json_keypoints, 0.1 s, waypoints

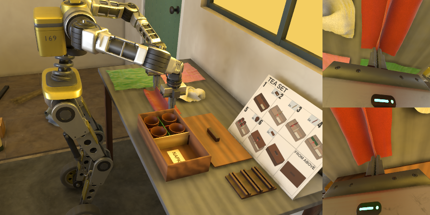R 431 -222 38, 0 0 -100, 100 3 0, 2. L 426 -1 38, 0 0 -100, -100 -3 0, 2. Base. Camera -58 -1337 803, 31 79 -53, 94 -32 7
{"right": {"points": [430.9, -222.4, 157.9, 419.5, -222.4, 38.0, 441.5, -221.7, 37.9]}, "left": {"points": [426.4, -0.4, 158.0, 414.9, -0.8, 38.1, 436.8, -0.3, 37.9]}, "base": [0.0, 0.0, 0.000]}

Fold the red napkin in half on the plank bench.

{"right": {"points": [438.8, -223.5, 141.2, 427.4, -224.1, 21.3, 448.7, -223.7, 21.2]}, "left": {"points": [432.8, 1.0, 140.8, 422.5, 0.5, 20.9, 442.4, 1.1, 20.8]}}
